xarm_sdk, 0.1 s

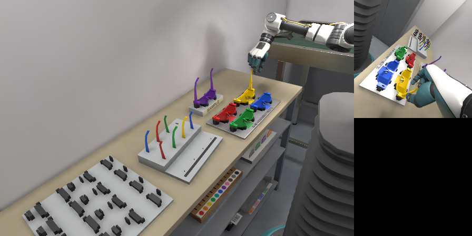R 404 -492 146, 5 7 -100, 36 93 8, 14, tips 15 27 125, 15 67 126, 6 44 73, -10 40 66, -22 39 59. Base. Camera 236 723 697, 39 -73 -56, -90 -42 -9
arm.set_servo_cartesian([403.6, -492.3, 145.8, 175.2, 1.3, 158.8])
arm.set_gripper_position(120)
arm.move_thumb(14.8, 27.0, 124.8)
arm.move_index(14.8, 67.2, 125.6)
arm.move_middle(5.6, 43.8, 72.7)
arm.move_ring(-10.0, 39.8, 66.2)
arm.move_little(-21.6, 39.2, 59.2)
base.move(0.0, 0.0, 0.0)

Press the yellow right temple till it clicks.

arm.set_servo_cartesian([401.2, -493.2, 133.8, 176.2, 0.2, 158.7])
arm.set_gripper_position(113)
arm.move_thumb(14.6, 26.9, 124.8)
arm.move_index(14.6, 67.0, 125.6)
arm.move_middle(5.8, 42.8, 76.2)
arm.move_ring(-10.0, 39.7, 66.1)
arm.move_little(-21.4, 39.2, 59.2)
base.move(0.0, -0.1, 0.0)
